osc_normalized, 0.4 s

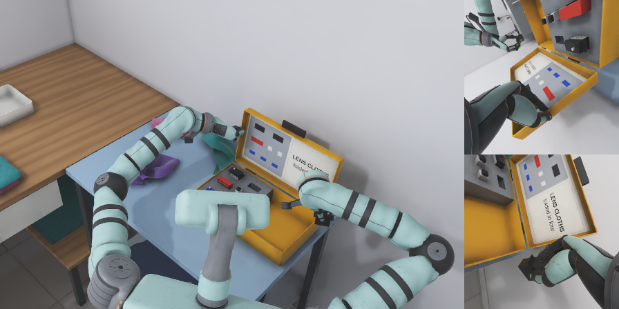R 531 -197 945, 0 -29 -96, 100 3 -1, 15, tips 12 24 104, 17 50 105, 3 51 105. L 771 93 981, 84 -41 -36, 43 90 0, 0, tips 12 -32 104, 14 -41 105, 5 -38 53. Base. Camera -405 -142 1910, 74 16 -65, 26 -96 6

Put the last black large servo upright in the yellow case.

[0.190, 0.433, 0.015, -0.008, -0.003, -0.358, 0.99, 0.000, 0.000, 0.000, 0.000, 0.000, 0.000, 0.000, 0.000, 0.000, 0.020, -0.007, 0.000, 0.013, 0.025, -0.005, 1.00, 0.000, 0.000, 0.000, 0.000, 0.000, 0.000, 0.000, 0.000, 0.000, 0.000, 0.000, 0.000]
